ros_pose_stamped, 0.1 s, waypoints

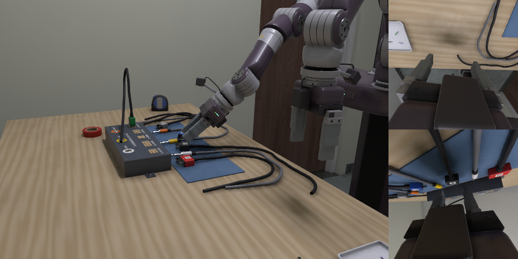R 633 44 48, 72 -13 -68, 17 99 -1, 45. L 458 398 131, 1 0 -100, 0 -100 0, 94. Camera 839 950 366, -23 -92 -31, -97 24 1
right_pose: {position: {x: 0.6325, y: 0.0439, z: 0.0479}, orientation: {x: 0.076, y: 0.913, z: -0.037, w: 0.399}}
right_gripper: {position: 0.0448}
left_pose: {position: {x: 0.4583, y: 0.3978, z: 0.1309}, orientation: {x: 1.000, y: 0.000, z: 0.004, w: 0.000}}
left_gripper: {position: 0.0940}

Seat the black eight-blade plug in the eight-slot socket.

right_pose: {position: {x: 0.6329, y: 0.0441, z: 0.0380}, orientation: {x: 0.078, y: 0.912, z: -0.033, w: 0.401}}
left_pose: {position: {x: 0.4585, y: 0.3977, z: 0.1307}, orientation: {x: 1.000, y: 0.000, z: 0.000, w: 0.000}}
